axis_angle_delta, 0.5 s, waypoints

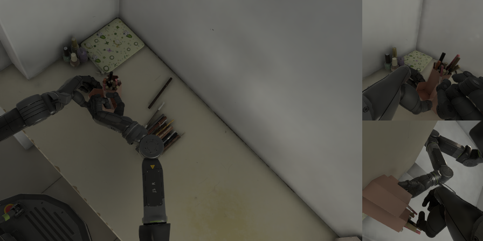R 535 121 890, 53 85 4, -85 53 -1, 5, tips 17 33 106, 18 61 108, 6 43 72, -10 41 64, -21 40 58. L 535 154 802, 53 -52 -67, -71 -71 0, 48, tips 15 -12 125, 21 -74 125, 4 -75 126, -12 -71 122, -28 -71 109. Camera 258 -246 1956, 34 13 -93, 70 -69 16

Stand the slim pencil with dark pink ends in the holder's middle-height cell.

right position: -1.0 -2.0 0.5; gripper: 0.5; thumb: 0.0 0.0 0.0; index: 0.0 0.0 0.0; middle: 0.0 0.0 0.2; ring: 0.0 -0.1 0.2; little: 0.1 -0.1 0.2
left position: 0.0 0.0 0.0; gripper: 3.3; thumb: 0.0 -0.9 -0.1; index: 0.0 0.3 -0.1; middle: 0.0 0.4 -0.1; ring: -0.1 0.1 0.0; little: 0.0 -0.1 0.0
